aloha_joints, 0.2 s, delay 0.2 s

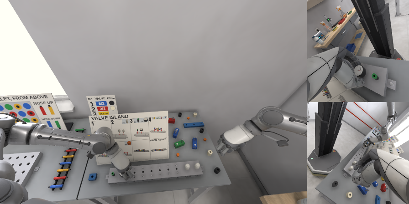R joints 51 76 -66 121 112 -59 -68, 459 -265 204, 0 0 -100, -37 93 0, 19, tips 16 33 134, 26 68 136, 7 67 135, -11 43 71. L joints 39 67 -82 128 83 -45 -61, 329 212 55, -1 1 -100, 49 87 1, 46, tips 14 -20 134, 25 -82 135, 6 -82 135, -11 -44 71. Torso joints 915. Base. Head 11 43. Camera 137 15 768, 72 13 -69, 18 -98 0
[0.672, 1.164, -1.434, 2.237, 1.444, -0.791, -1.067, 0.44, 0.014, -0.020, 0.134, 0.025, -0.082, 0.135, 0.006, -0.082, 0.135, -0.011, -0.044, 0.071, 0.892, 1.325, -1.148, 2.116, 1.962, -1.024, -1.194, 0.18, 0.016, 0.033, 0.134, 0.026, 0.068, 0.136, 0.007, 0.067, 0.135, -0.011, 0.043, 0.071, 0.915, 0.000, 0.000, 0.000, 0.184, 0.753]

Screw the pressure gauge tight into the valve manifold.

[0.110, 1.165, -1.086, 2.333, 0.581, -0.638, -0.025, 0.44, 0.013, -0.019, 0.134, 0.025, -0.082, 0.135, 0.006, -0.082, 0.135, -0.011, -0.044, 0.070, 0.894, 1.325, -1.147, 2.116, 1.962, -1.025, -1.193, 0.18, 0.015, 0.033, 0.134, 0.026, 0.068, 0.135, 0.007, 0.068, 0.135, -0.011, 0.043, 0.071, 0.914, 0.000, 0.000, 0.000, 0.184, 0.753]
